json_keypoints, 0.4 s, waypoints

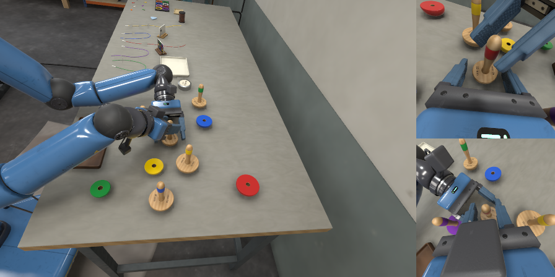R 610 270 85, 39 68 -62, 87 -50 0, 42. L 609 270 24, 30 -83 -47, -94 -34 0, 78. Camera 705 -186 558, 4 67 -74, 99 9 14
{"right": {"points": [563.0, 188.4, 159.1, 583.0, 285.7, 84.9, 636.9, 254.6, 84.7]}, "left": {"points": [573.0, 369.3, 81.0, 563.2, 253.2, 24.1, 655.6, 287.0, 24.1]}}

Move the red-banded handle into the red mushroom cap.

{"right": {"points": [563.1, 188.5, 158.8, 601.4, 275.2, 84.6, 618.8, 265.2, 84.6]}, "left": {"points": [573.1, 369.3, 81.0, 589.5, 262.9, 23.9, 629.6, 277.5, 24.0]}}
